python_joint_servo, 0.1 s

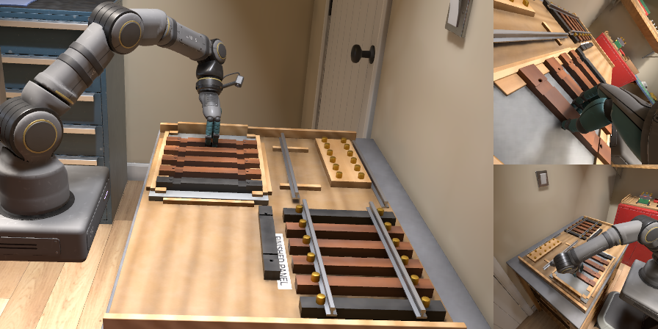R joints -40 42 11 73 -30 95 144, 410 261 48, -2 1 -100, 2 -100 -2, 21, tips 13 23 106, 19 57 107, 2 57 107. Torso joints 464. Base. Camera 406 -1036 578, 6 91 -41, 100 -4 6
arm.servo_j([-0.697, 0.739, 0.190, 1.270, -0.517, 1.657, 2.505])
arm.gripper.move(0.021)
arm.move_thumb(0.013, 0.023, 0.106)
arm.move_index(0.019, 0.057, 0.107)
arm.move_middle(0.002, 0.057, 0.107)
torso.move(0.464)
base.move(0.000, 0.000, 0.000)

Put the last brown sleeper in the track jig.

arm.servo_j([-0.698, 0.742, 0.189, 1.266, -0.518, 1.658, 2.505])
arm.gripper.move(0.023)
arm.move_thumb(0.013, 0.022, 0.106)
arm.move_index(0.019, 0.059, 0.107)
arm.move_middle(0.002, 0.058, 0.108)
